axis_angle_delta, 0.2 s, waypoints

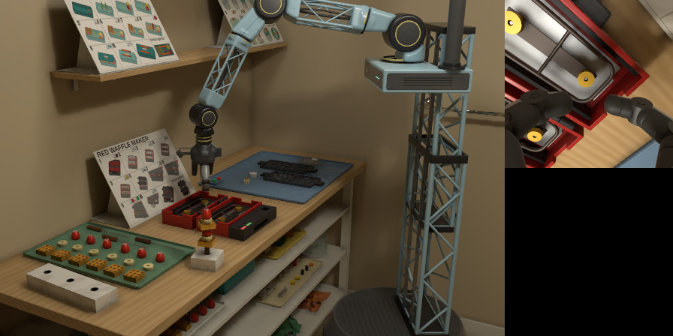R 795 95 99, 1 -6 -100, 15 -99 6, 33, tips 0 -29 158, 30 123 158, 0 27 160, -30 124 157. Camera 612 2224 825, 0 -96 -29, -100 0 0

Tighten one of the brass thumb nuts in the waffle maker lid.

position: 0.0 0.0 0.3; rotation: -0.05 0.99 0.09 0.4; gripper: 3.2; thumb: 0.0 0.1 0.0; index: 0.0 0.1 -0.1; middle: 0.0 0.0 0.0; ring: 0.0 0.0 0.0
